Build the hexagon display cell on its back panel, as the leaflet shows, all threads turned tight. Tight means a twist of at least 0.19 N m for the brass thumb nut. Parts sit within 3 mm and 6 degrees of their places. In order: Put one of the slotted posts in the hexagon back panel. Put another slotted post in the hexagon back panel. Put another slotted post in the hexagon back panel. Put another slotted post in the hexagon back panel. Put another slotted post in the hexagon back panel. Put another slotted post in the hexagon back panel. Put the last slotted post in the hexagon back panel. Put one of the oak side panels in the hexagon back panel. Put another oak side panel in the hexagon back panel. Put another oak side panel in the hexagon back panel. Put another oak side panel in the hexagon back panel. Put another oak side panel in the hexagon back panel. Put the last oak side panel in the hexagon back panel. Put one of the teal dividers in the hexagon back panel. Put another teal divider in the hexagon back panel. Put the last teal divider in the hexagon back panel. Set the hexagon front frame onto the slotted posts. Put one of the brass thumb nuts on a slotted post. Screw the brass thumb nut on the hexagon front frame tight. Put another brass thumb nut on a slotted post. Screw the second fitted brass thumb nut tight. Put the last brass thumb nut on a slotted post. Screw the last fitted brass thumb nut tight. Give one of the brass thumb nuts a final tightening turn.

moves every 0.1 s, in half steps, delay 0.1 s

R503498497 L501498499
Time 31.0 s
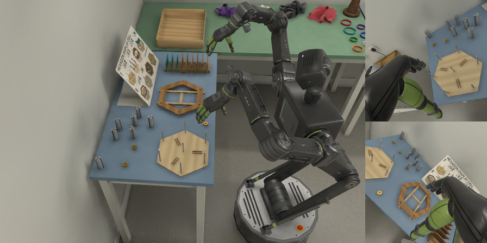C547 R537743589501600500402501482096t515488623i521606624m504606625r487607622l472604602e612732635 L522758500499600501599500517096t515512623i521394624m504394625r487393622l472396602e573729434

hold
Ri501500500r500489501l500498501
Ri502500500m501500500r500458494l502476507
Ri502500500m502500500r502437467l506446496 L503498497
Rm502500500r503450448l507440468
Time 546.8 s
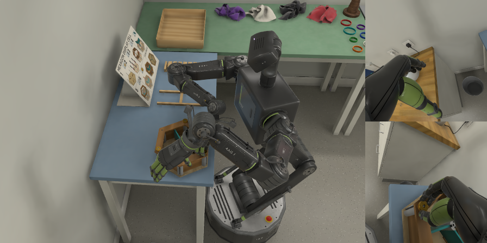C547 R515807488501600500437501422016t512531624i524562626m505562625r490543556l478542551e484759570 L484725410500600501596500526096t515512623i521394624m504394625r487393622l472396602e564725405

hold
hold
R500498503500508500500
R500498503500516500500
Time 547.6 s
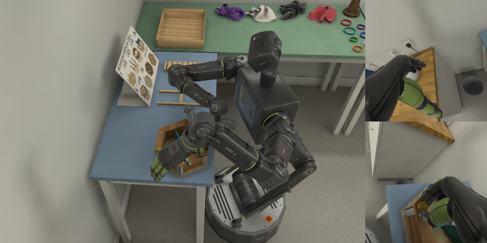C547 R515807488501600500429501430016t513531624i525562626m505562625r490543556l478542551e484759567 L484725410500600500596500526096t515512623i521394624m504394625r487393622l472396602e564725405

R501498501499502501500
hold
hold
R503498500500508500500
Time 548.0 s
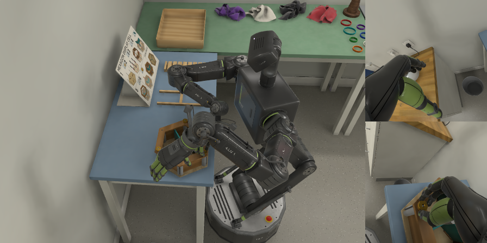C547 R515807488500600500428500431015t514531624i526562626m504560624r490543556l478542551e484759566 L484725411500600500596500526096t515512623i521394624m504394625r487393622l472396602e564725405

R503498500500516500500i495481492m501489495
R503498500500520500500
R503498500500520500500
hold
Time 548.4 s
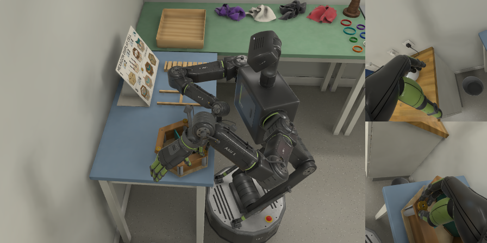C547 R515807488500600500422500438015t513531624i526562625m505561624r490543556l478542551e485759563 L484725411500600500596500526096t515512623i521394624m504394625r487393622l472396602e564725405

Rt514532486
R501498501500502500500
hold
R503498500
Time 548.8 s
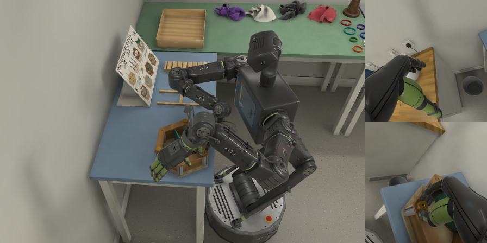C547 R515807488500600500419501442015t513531624i526562625m505561624r490543556l478542551e485760562 L484725411500600500596500526096t515512623i521394624m504394625r487393622l472396602e564725405

hold
hold
R503498500500506500500
R503498500500512500500t515532485i494480492
hold
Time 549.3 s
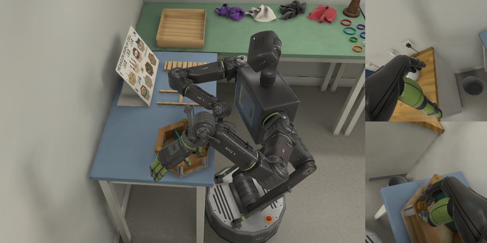C547 R515807488500600501418501443015t513531624i526562625m505561624r490543556l478542551e485760561 L484725411500600500596500526096t515512623i521394624m504394625r487393622l472396602e564725405

hold
hold
hold
hold
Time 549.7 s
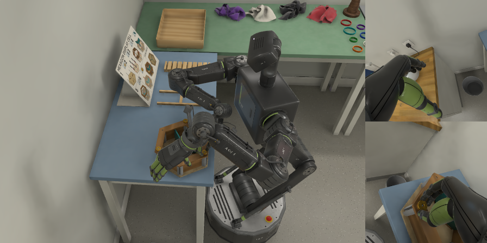C547 R515807488500600501416500446016t515531624i523564626m505560624r490543556l478542551e485760560 L483725411500600500596500526096t515512623i521394624m504394625r487393622l472396602e564725405

hold
R504498501500486500500
R504498501500472500500
R504498501499466499500
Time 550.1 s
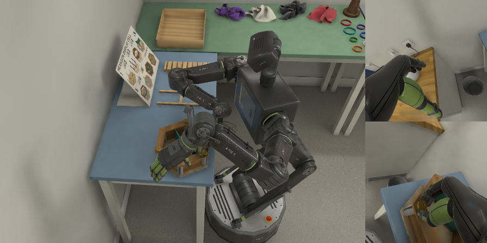C547 R515808488500600501422501437016t518531624i523565626m505559624r490543556l478542551e485760563 L483725411500600500596500526096t515512623i521394624m504394625r487393622l472396602e564725405

R504498501499470499500t510531486m500492496e495496532
R506498500500482500500
Rt506531487m500493497
hold
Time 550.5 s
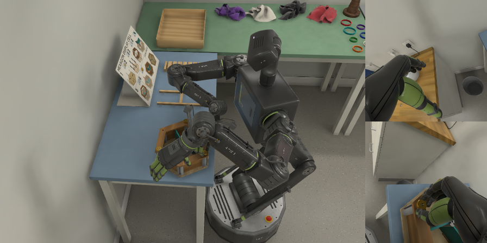C547 R515808488500600501432501427015t521531624i522565626m505558623r490543556l478542551e484759567 L483725411500600500596500526096t515512623i521394624m504394625r487393622l472396602e564725404

Rt504531487
hold
R501498501
Rt503531487m500494497
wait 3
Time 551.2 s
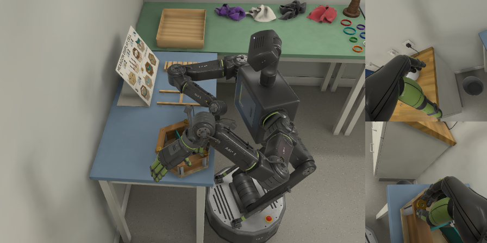C547 R515808488500600501432501427015t519531624i522565626m505558624r490543556l478542551e484759567 L484725411500600500596500526096t515512623i521394624m504394625r487393622l472396602e564725404

Rt502531487
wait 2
Rt501529489i499479493m500495498
Rt500515496i500489497m500498499
Rt501500500i499500500m500501500
Rt500498500i499502500m500502500
Rt500496500i499504500m500504500
Rt499489499i499511499m500513500r500498502l500499502
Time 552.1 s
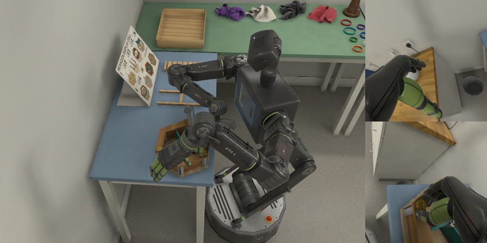C547 R515807488500600501432501427019t519529625i522567626m505559624r490543556l478542551e484759567 L484725411500600500596500526096t515512623i521394624m504394625r487393622l472396602e564725404

Rt498478499i500521499m501528500r500499504l500499503
Rt497483499i501515499m501522501r501497505l501498506
Rt498490500m501512501r500499506
Rt498498500i501500500l500500503
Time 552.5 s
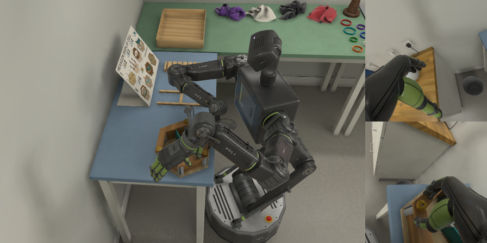C547 R515808488500600501432501427058t517511624i522585626m506583625r490541560l478540554e484759567 L484725410500600500596500526096t515512623i521394624m504394625r487393622l472396602e564725404

Rr500501503l500500502
Rr500500502l500500502
Rr500500502
Rr500500502
hold
R503486503
